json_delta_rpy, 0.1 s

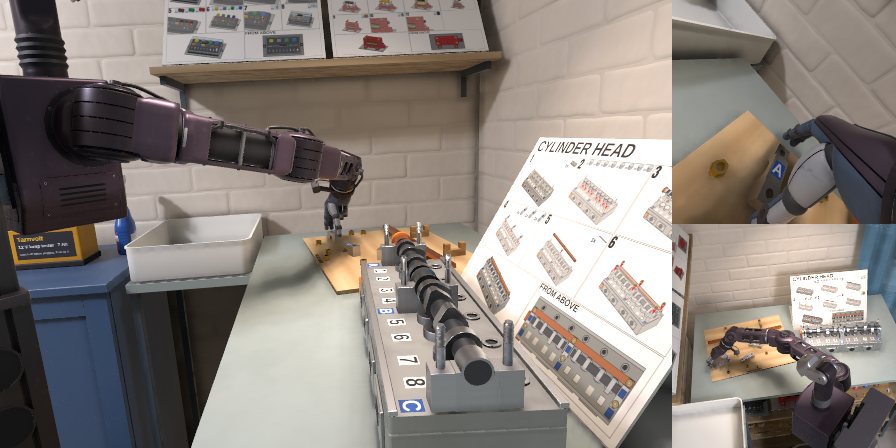R 655 -51 37, 0 0 -100, 55 83 0, 81, tips 12 -10 103, 20 89 104, 5 89 105, -8 34 55, -18 33 50. Base. Camera -203 -811 294, 74 64 -21, 65 -76 -5

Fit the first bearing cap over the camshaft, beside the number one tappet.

{"arm": {"position": {"x": 0.1, "y": -0.4, "z": -2.7}}}
